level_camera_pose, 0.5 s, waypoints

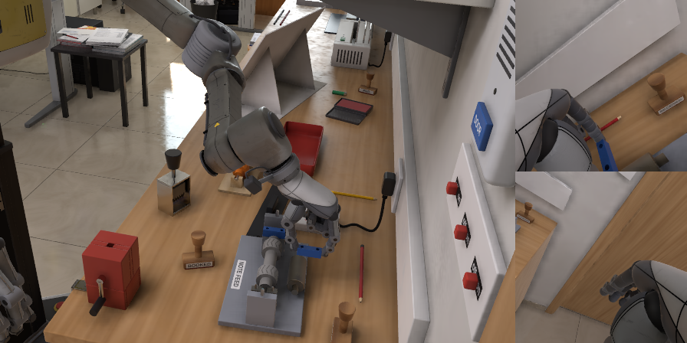R -292 459 456, 0 100 0, 90 0 -44, 104, tips 9 -10 133, 25 112 135, 7 113 135, -11 113 131. L 130 603 758, 0 100 0, -99 0 14, 23, tips 14 -24 134, 18 -78 136, 7 -48 68, -11 -47 60. Base. Camera 690, 3 51 86, 100 -6 0
R427615364500600500590500456104t500500500i500500500m500500500r500500500 L532651439500600500401500514023t500500500i500500500m500500500r500500500 B500500500

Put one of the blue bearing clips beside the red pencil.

L548661454500600500401500513007t504469491i504531490r500499500
